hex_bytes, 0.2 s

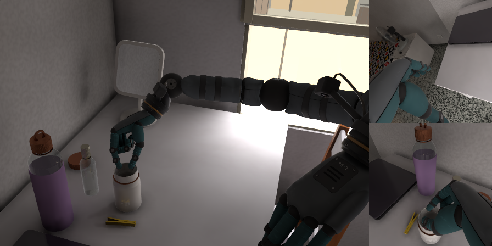R -136 582 741, -2 81 -59, -100 0 4, 5, tips 15 33 125, 16 62 126, 7 44 66, -10 42 58, -22 41 53. L 157 400 347, 0 100 0, 89 0 46, 96, tips 15 12 123, 21 -106 124, 4 -106 125, -13 -107 122, -28 -104 102. Camera 1452, 1 53 85, 100 -1 0

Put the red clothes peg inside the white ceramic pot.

8687766A3800800800E638067EF80080C8048098008008008007D981F80080081A800800800800800800000800800800800800800800800800800800800800800800
